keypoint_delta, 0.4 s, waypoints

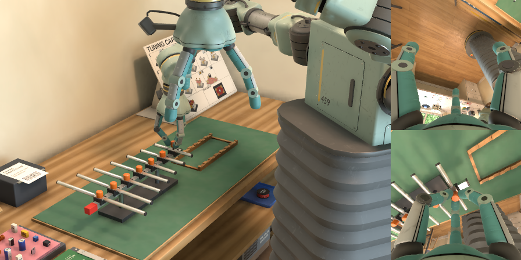R -55 785 1708, 0 100 0, 100 0 -4, 11, tips 0 -15 146, 11 6 146, -12 6 146. L 16 371 975, 0 100 0, -38 0 92, 142, tips 0 82 147, 71 -41 147, -71 -41 147. Base. Camera 906, 0 40 92, 100 -1 0

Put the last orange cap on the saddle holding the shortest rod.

R500509499511500500488500501t500509496i490493494m512493492 L500500500 B500500500
